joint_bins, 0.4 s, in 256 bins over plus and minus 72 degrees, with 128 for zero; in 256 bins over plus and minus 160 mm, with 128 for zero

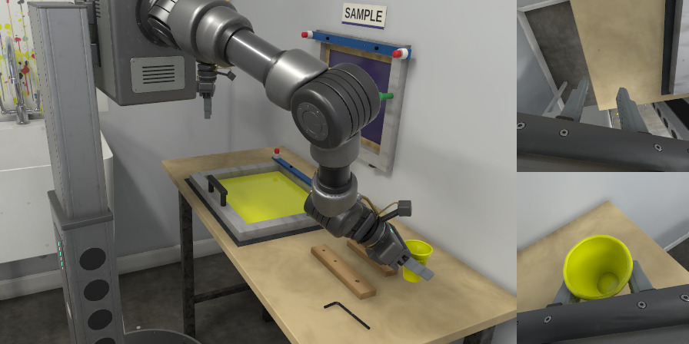R joints 47 74 -117 99 37 -47 -81, 440 -603 70, 72 -39 -57, -48 -88 -1, 50. L joints 89 53 -110 124 -73 -12 129, 400 340 171, 0 0 -100, -50 -87 0, 40. Torso joints 878. Base. Camera -285 -1127 602, 49 79 -37, 86 -51 3

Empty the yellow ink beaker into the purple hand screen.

125 120 124 115 130 131 136 107 128 128 128 128 128 128 128 94 128 128 128 128
